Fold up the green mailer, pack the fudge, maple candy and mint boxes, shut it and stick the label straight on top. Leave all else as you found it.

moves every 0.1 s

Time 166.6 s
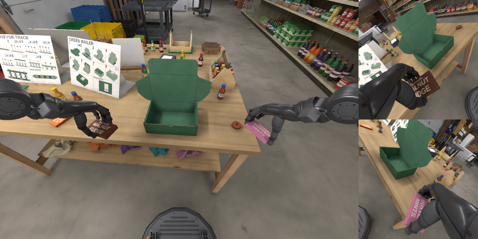C548 R569594323484598492457500590087t515490624i521591626m504592625r488594622l472588609e638562246 L430591323516598492458500409051t515487625i521421626m503421625r487421622l472425609e365557243 E500546

B510535477
B509529480
B507524484
B505518488
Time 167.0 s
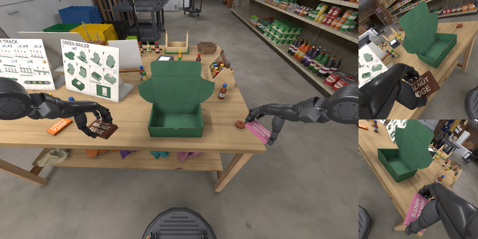C548 R569594323484598492457500590087t515490624i521591626m504592625r488594622l472588609e637562245 L430591323516598492458500409051t515487625i521421626m503421625r487421622l472425609e364557244 E500546

B503512492
B502506496
hold
hold
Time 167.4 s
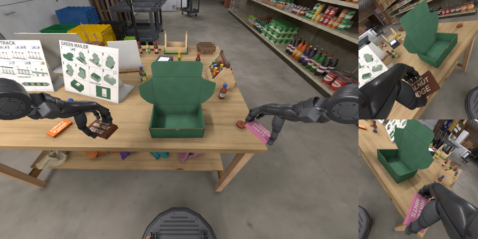C548 R569594323484598492457500590087t515490624i521591626m504592625r488594622l472588609e636562245 L430591323516598492458500409051t515487625i521421626m503421625r487421622l472425609e363558245 E500546

hold
hold
hold
R496501507501497499500 L518503509501497501500
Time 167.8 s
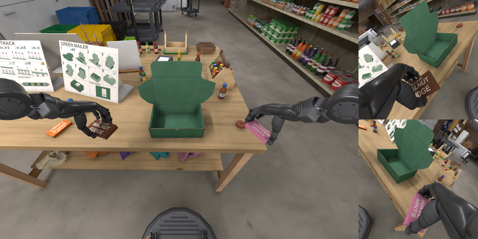C548 R569594323484598493457500590087t515490624i521591626m504592625r488594622l472588609e636562245 L430591323516598492459500409051t515487625i521421626m503421625r487421622l472425609e363557245 E500546

R494503513501494498500 L537506517502494502500
R494505518502493497500 L551508523502493503500
R494505518502493497500t499515503r499499500 L551508524502492504500
R494505517502493497500 L550508523503492504500
